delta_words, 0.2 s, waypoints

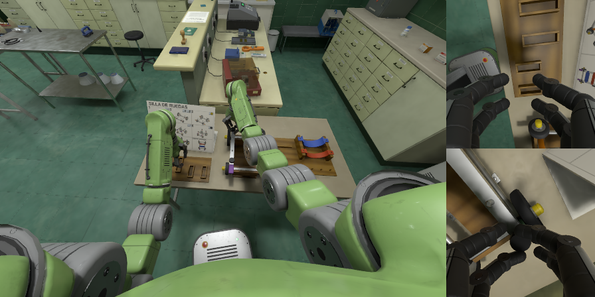R 60 657 578, 0 100 0, -78 0 63, 9, tips 19 -25 147, 18 0 139, -18 25 147, -18 -1 139. L -207 617 349, 0 100 0, 20 0 98, 29, tips 19 22 147, 18 -23 147, -18 -22 146, -18 23 147. Base. Head -8 56. Camera 804, 0 83 56, 100 0 0

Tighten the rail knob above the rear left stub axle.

R right 0 tipaway 0 open 67t500500500i500567506m500500500r500433506 L right 0 open 1t500500500i500500500m500500500r500500500 B500500500 E500500
